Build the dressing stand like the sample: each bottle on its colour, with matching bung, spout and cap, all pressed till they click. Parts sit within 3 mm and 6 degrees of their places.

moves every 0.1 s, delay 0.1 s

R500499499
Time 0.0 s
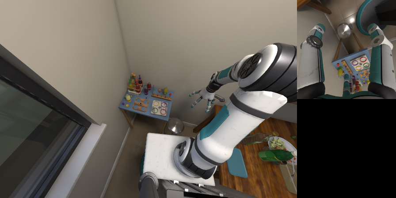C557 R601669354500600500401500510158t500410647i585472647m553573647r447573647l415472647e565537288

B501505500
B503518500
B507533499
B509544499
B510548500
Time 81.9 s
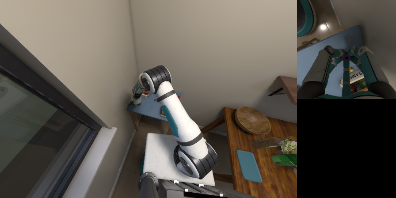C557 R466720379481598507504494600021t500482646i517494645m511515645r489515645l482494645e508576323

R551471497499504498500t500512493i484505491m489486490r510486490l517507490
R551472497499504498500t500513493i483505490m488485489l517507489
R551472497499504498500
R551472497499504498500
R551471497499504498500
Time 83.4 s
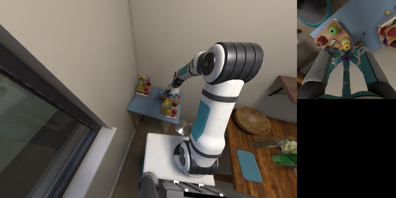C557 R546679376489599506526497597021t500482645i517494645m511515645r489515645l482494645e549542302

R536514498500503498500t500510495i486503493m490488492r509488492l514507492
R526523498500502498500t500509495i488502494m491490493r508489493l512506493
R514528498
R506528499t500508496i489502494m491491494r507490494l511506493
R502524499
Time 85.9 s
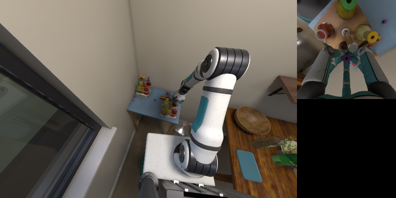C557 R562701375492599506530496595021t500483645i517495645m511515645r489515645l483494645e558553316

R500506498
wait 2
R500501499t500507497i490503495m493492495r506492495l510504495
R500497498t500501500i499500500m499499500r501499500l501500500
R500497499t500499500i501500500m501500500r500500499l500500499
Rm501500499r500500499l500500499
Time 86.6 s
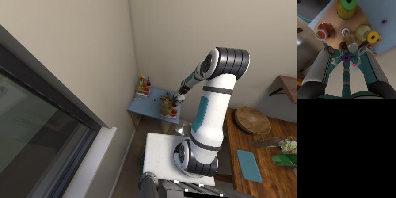C557 R562700375492599506530497595022t500482646i517495645m512516646r489515646l482493646e558553315

R501497498t500500499i500500499m500500499r500500499l500500499
R501496498t500499499i500500499m500500499r500500499
R501491499t500496500i504499500m502503500r498503500l496499500
R501485500t500494501i506498501m504506501r496505501l493498501
R502482502t500494501i506498501m503505501
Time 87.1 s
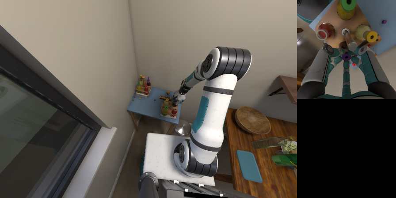C557 R562699374492599506530497595027t500479645i519494645m513517645r487517645l480493645e558552314

R505483506500499500500i504498501l497500501
R510486514499496499500
R514492521499494499500
R518504528499493498500
R521514533499492498500l499500500
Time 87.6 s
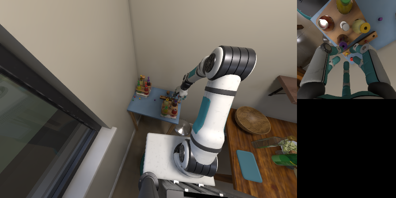C557 R566691381492600505525497597038t500473646i525492646m516522646r484521646l474492646e558551313

R522526535499492497500
R522533536499492497500
R522537535499491497500
R521538534500491497500
R518538530500493497500
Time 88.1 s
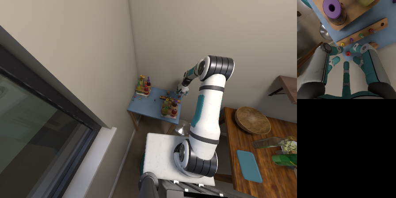C557 R577705399496600501510500599038t500473646i525492646m516522646r484522646l474492646e564570328

R515537524500494498500
R511530516500496499500
R507521510501497499500
R503510504
hold
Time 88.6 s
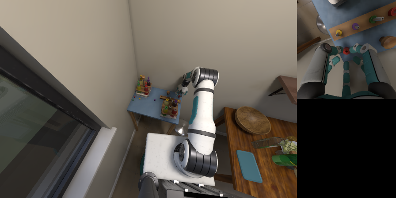C557 R584723411499600499500501600038t500473646i525492646m516522646r484522646l474492646e567591337

hold
hold
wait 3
R500499500
hold
hold
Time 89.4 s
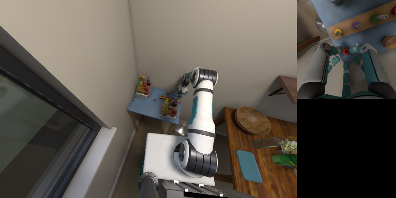C557 R584724411499600500500500600038t500473646i525492646m516522646r484522646l474492646e567592338

hold
R500508498t500502500i498501500m499498500r501499500l503500500
R500517498500500499500t500503499i496501499m497497499r503497499l505501499
R500519498t500500501i500500501m500500501r500500501l501500500
R500513499t500501500i499500500m499500500r500499500l501501500
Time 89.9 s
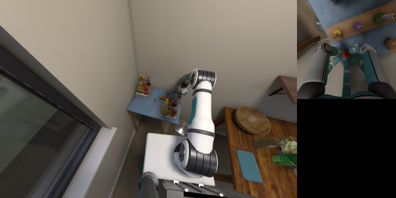C557 R584728411500600500500500600034t500475646i523492646m515520646r485520646l477492646e567595339

R500506498t500506498i492503497m495493497r505493497l508503497
Rt500501500i500500501m500499500r501500500l500500501
Ri502499501m501501501r499502501l498499501
hold
Rt500500501i499500501m500500501r500500501l501500501
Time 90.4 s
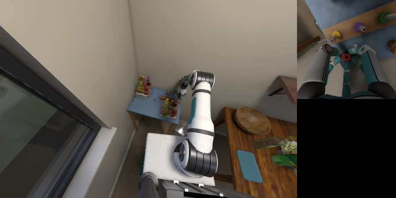C557 R584731411500600500500500600032t500476646i523493646m514519646r486519646l477493646e567597339

R501500499t500504500i496502500m498497500r502497500l504501500
Rt500505500i495502500m497496500r503496500l505502500
R500500499t500501499i498501499m499499499r500499499l502501499
Rt500504498i493502497m496495497r504494497l507502497
Rt500510495i486504493m492489493r508488493l514504493
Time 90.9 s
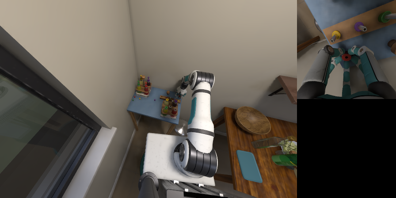C557 R584731411500600500500500600026t500479646i519494646m512517646r488517646l481494646e567598339

R501498499t500515493i480506488m488483489r512483489l520507488
R501492498
R500484496
R500473490500498500500t500513493r510485490
R500464481500496500500
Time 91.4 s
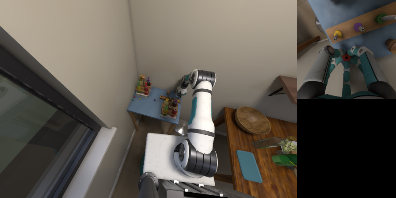C557 R584727410500600500500500600021t500482646i517494645m511515645r490515645l483494645e567595339

R499458471500495500500
R497457463499494500500
R495459459499492500500
R492462456499492501500
R488464455499492501500
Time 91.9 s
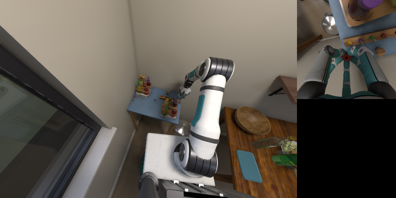C557 R582706393501600500488500599021t500482646i517494645m510515645r490515645l483494645e565570328

R485465456499491500500
R482466458499491500500
R480468459499492500500
R476473460499492500500
R474480462499491501500
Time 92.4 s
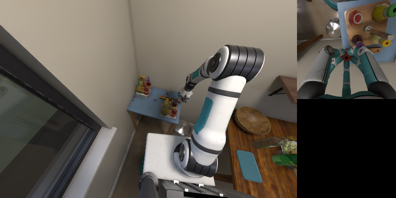C557 R573688371501600500473500596021t500482646i517494645m510515645r490515645l483494645e560548310

R473490466499492501500
R474500471500493500500i482507489m491484490r509485490
R479514477500494500500
R484523483499495501500
R491523491
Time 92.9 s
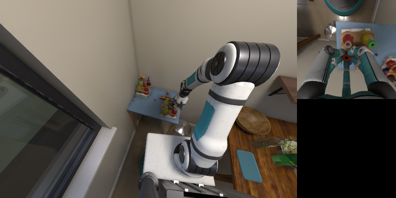C557 R560689356501600500461500592021t500482646i517494645m511515645r490515645l483494645e553541300

R497518496500499500500
R500509498
hold
hold
hold
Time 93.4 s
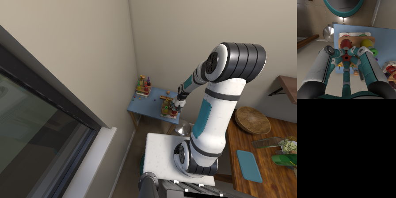C557 R558695354500600500459500591021t500482646i517494645m511515645r490515645l483494645e553544305

R501500499
R502501499
R502503499500500501500
R502504499
R501505499
